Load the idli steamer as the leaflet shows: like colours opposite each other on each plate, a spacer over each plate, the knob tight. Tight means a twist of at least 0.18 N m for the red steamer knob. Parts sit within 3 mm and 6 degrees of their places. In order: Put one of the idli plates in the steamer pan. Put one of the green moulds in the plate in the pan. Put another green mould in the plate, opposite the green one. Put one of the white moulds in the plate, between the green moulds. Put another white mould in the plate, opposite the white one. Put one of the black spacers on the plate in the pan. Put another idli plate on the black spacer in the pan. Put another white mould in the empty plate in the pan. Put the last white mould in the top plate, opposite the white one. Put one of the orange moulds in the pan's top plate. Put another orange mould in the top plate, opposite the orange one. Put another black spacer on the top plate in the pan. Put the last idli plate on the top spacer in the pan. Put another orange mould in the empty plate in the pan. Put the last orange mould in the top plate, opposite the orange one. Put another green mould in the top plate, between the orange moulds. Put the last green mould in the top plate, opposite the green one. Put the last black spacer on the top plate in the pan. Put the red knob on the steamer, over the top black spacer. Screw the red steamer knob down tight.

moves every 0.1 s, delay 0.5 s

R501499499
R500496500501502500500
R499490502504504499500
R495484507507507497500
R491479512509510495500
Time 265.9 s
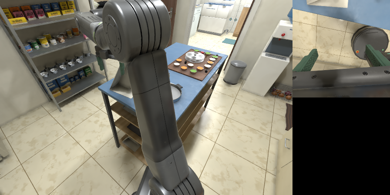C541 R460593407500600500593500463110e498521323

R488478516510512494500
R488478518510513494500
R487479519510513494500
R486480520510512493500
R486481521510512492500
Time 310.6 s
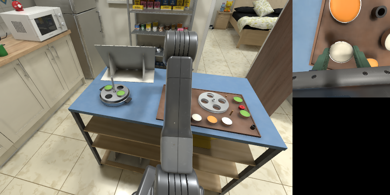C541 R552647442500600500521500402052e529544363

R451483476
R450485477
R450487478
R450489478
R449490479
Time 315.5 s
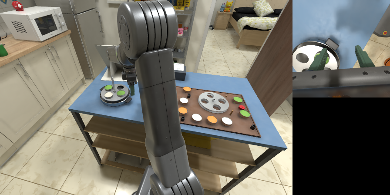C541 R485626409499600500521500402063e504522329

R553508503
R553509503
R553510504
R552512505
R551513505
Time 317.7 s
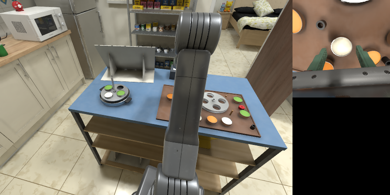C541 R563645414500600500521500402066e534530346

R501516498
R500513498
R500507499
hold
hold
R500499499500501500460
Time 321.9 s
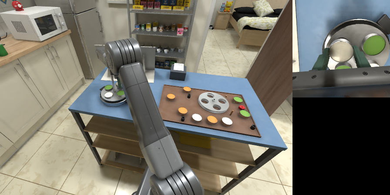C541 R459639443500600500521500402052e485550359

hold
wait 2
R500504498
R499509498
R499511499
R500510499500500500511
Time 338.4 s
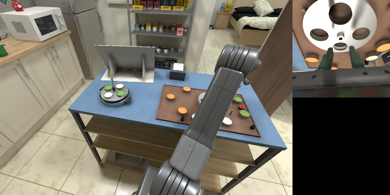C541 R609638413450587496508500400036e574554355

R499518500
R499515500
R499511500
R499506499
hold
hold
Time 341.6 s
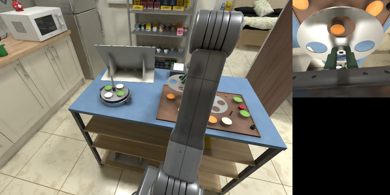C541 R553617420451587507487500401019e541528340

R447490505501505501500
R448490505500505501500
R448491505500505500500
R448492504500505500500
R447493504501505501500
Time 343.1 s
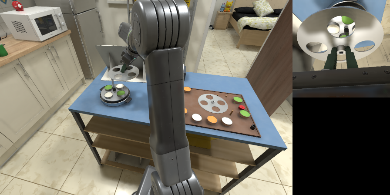C541 R467605430455587520459500409019e508523331

hold
hold
R500499498
R501499498
hold
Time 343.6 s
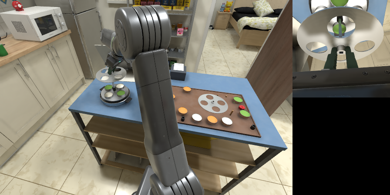C541 R450609432456587524453500412019e501525334

R502499498
hold
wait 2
R500503499
R500508499
R500511499
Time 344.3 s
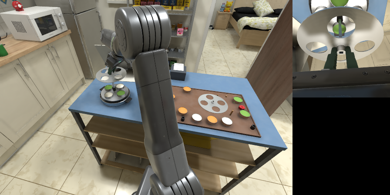C541 R451609432456587524453500412019e501525333

R501511499
R501512499
R501514499
R501522499
R501529498
R500532499
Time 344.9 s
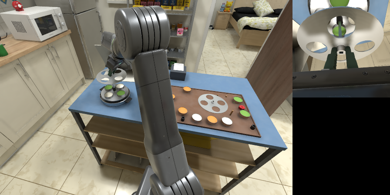C541 R450613432456587524453500412019e500526334

R500530499
R501521498
R501512498500500500513
R501504499
hold
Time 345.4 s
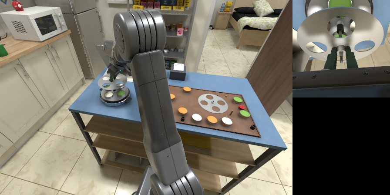C541 R451624432456587524453500411019e498528338

hold
hold
hold
hold
hold
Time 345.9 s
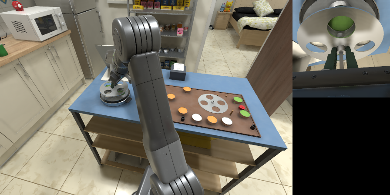C541 R450634432456587523453500412019e496531342

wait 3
R501499499
hold
hold
R504489498499499500500
R510480495499497499500
R525478489499495497500
R540482482498494495500
R548487479498493495500
R550493478498492494500
R551497477497492494500
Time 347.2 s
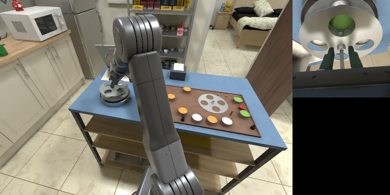C541 R452631431456587522455500411032e497531342

R552500477497492494500
R552502477498492494500
R552503477498492494534
R552504477498492494500
R552505477499492493500
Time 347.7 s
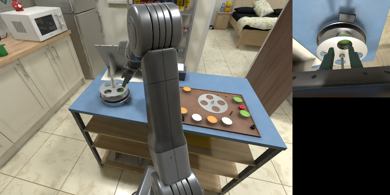C541 R474625422462591514466501406032e507524334

R552506477499492493500
R552507477499492494500
R552508478499492494500
R551508478499492493500
R551509478499492493500
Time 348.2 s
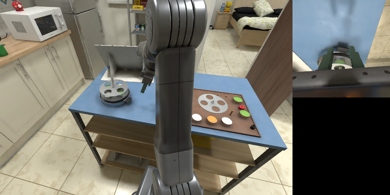C541 R504626409471596506482500402057e517520327

R551510478500492493500
R551511478500492493500
R550511478500492494500
R550512478500492494500
R550514479501492493500
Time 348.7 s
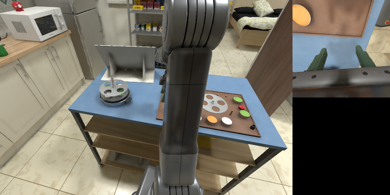C541 R529630399480598501495500400066e523518324

R549516479501492493500
R545516480501493494500
R534516485500494495500
R522514490500496496500
R510508495
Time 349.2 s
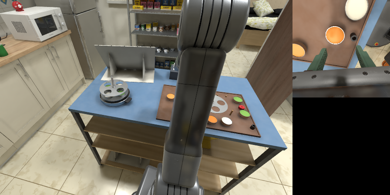C541 R558637386492600500511500401066e532518323

R503502498
hold
hold
hold
hold
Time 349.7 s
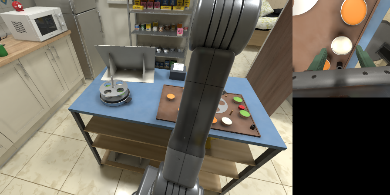C541 R574644379499600500520500402066e537520325

R499500500
hold
R499500499
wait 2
R500507499
R499515499
R499516499
R500513500
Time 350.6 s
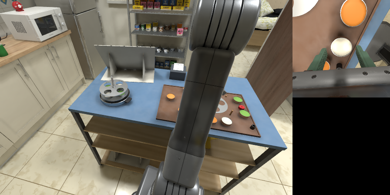C541 R574645379499600500520500402066e537520326

R500507499
R500502499
hold
R500499500500499499460
R499499500500499500460
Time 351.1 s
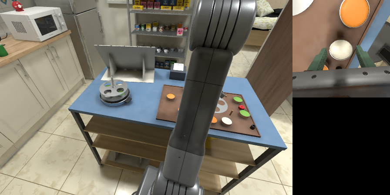C541 R573650379499600500520500402066e539521329

R499499499500500500460
R500500499501500500460
R500500499501500500490
R500500499500500500490
R499498499500500500490
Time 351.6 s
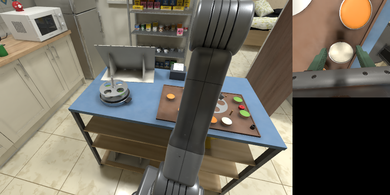C541 R574652379500600500521500402066e539522331

R496490499
R490481499
R475477499
R460476499
R452478499
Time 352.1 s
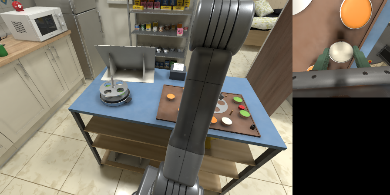C541 R574652379500600500521500402052e539522330

R450482500
R448485500
R447487501
R447489503
R448490504
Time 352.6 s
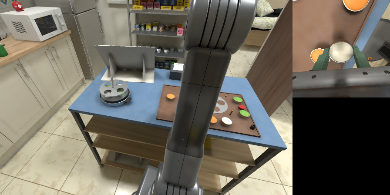C541 R561642379500600500521500402052e530517319

R447490505
R447491506
R447492507
R448492508
R448492509
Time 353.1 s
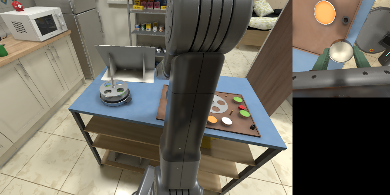C541 R533634380500600500521500402052e521514311

R448494511
R447494513
R448494514
R449495516
R450496517
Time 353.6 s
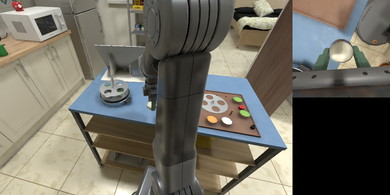C541 R508630384500600500521500402052e515515311

R451496520
R452496522
R454497525
R457497528
R460498533
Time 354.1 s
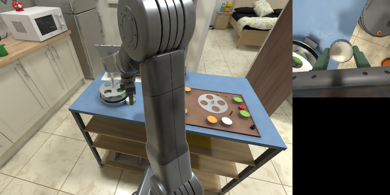C541 R477627392500600500521500402052e502519319

R463499537
R469501542
R476502545
R486504548
R494506547
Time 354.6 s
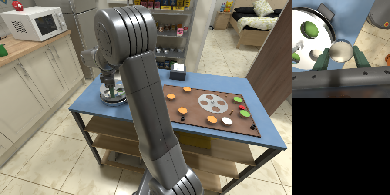C541 R454625404500600500521500402052e491526329

R501508536
R505508523
R504503510
R502500502
hold
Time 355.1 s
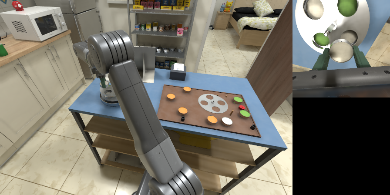C541 R439626427500600500521500402052e479543347

hold
hold
hold
hold
R501498498
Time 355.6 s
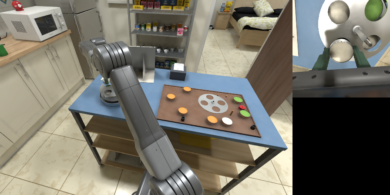C541 R440630439500600500521500402052e477552355

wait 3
R500504499
R500509499
R500511499
R501510499500500500511
hold
R501501499
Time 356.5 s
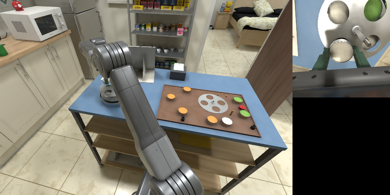C541 R440630439500600500521500402052e477551355

hold
hold
hold
hold
hold
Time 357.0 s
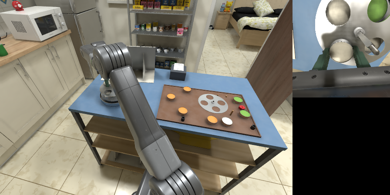C541 R440635439500600500521500402052e476553356

R500488498
R500475498
R501460499
R503451498
R512450495
R523457490
R537471485
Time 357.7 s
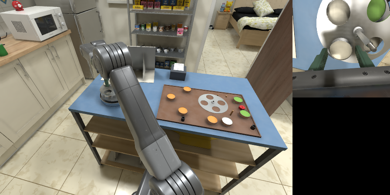C541 R440632439500600500521500402063e476552356

R547485481
R552494479
R552498479
R552501479
R552503480
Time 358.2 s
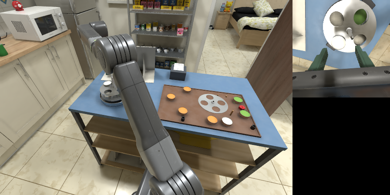C541 R447609436500600500521500402063e481545351

R552505480
R552506479500500499503
R552506479
R552507479
R552508480
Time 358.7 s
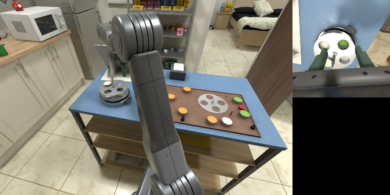C541 R477607425499600500521501402063e500527337

R552508480
R551509480
R551510480
R551510480
R551511480
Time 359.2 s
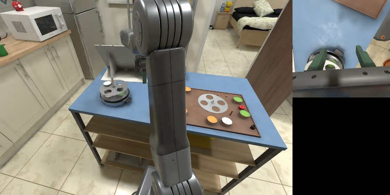C541 R502611415500600500521501402066e510521329

R551511480
R551512480
R550512480
R550512480
R550513480
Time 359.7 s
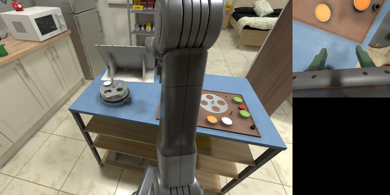C541 R529617405500600501521501402066e520518322

R550513480
R550514481
R550514481
R550515481
R549515480
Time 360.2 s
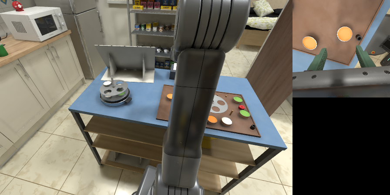C541 R559625393500600500521501402066e530517320

R549516481
R549517481
R548518482
R545519483
R534518486
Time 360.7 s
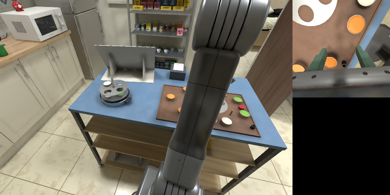C541 R583632384500600501521501402066e538519322

R521514491
R509507496
hold
hold
hold
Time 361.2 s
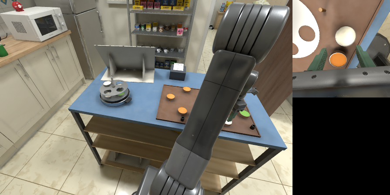C541 R608642374500600500521501402066e552524327

hold
hold
R498500500
hold
hold
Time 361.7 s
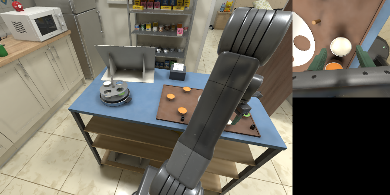C541 R612645373500600500521500402066e557526328

hold
R500507499
R500514499
R500516499
R500513500
R499507500
hold
R499499499500500500500
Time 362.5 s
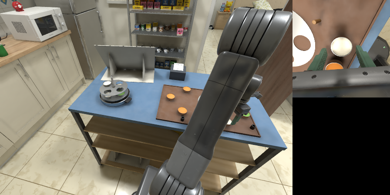C541 R612647373500600500521500402066e558527330

R499499499500500500460
R500499499500500500460
R499499500500500500460
hold
R499499499
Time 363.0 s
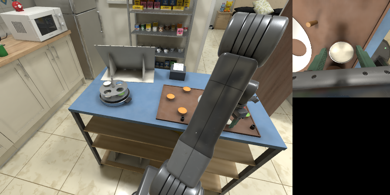C541 R612652373500600500521500402066e559529332

R500499499500500500490
R499497499500500500490
R498488500500500500490
R494477501
R480470506
R465468511
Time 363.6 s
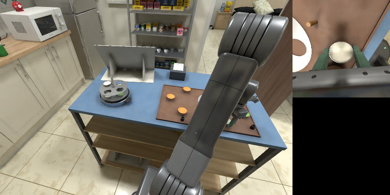C541 R612652373500600500521500402052e559529332

R455472514
R451479515
R448484516
R448486517
R447488517
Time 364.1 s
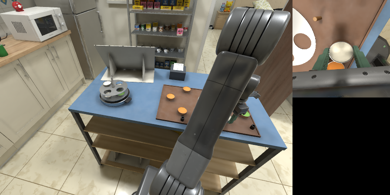C541 R607642375500600500521500402052e551523327

R447490517
R447491517
R447492517
R447493517
R447494518
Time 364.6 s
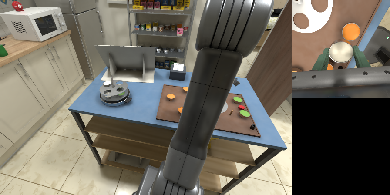C541 R583633383500600500521500402052e539519323

R447495518
R446496518
R446496517
R447496517
R447497518
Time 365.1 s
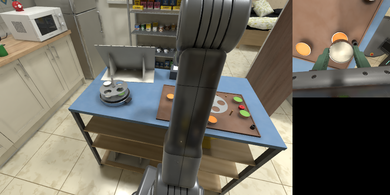C541 R555628392500600500521499402052e528517321

R447498518
R447499518
R447499518
R447499517
R447500517
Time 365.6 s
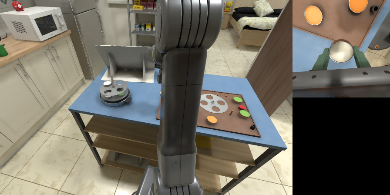C541 R526626402500600500521499402052e519518324

R447501517
R448502517
R449503517
R451505516
R462508511
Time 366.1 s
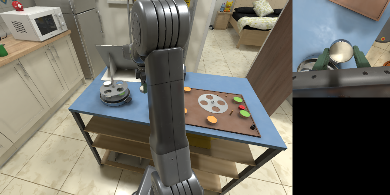C541 R494625413500600500521500402052e505524333

R476509507
R490505503
R497501500
R500498499
hold
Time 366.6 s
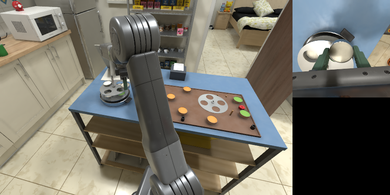C541 R467628423500600499521499402052e492533342

hold
hold
R502499499
R502499498
hold
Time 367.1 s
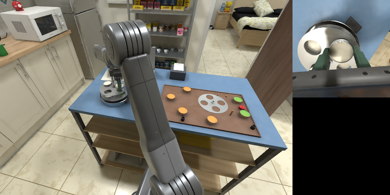C541 R463630424500600500521500402052e490535344

hold
R501499499
hold
R501501499
R500506498
R500510498
R501511499
R501508499500500500511
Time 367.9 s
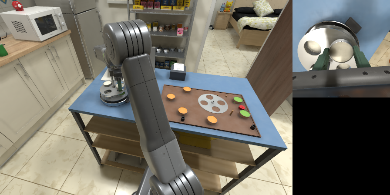C541 R463630424500600500521500402052e491534343

hold
hold
hold
hold
hold
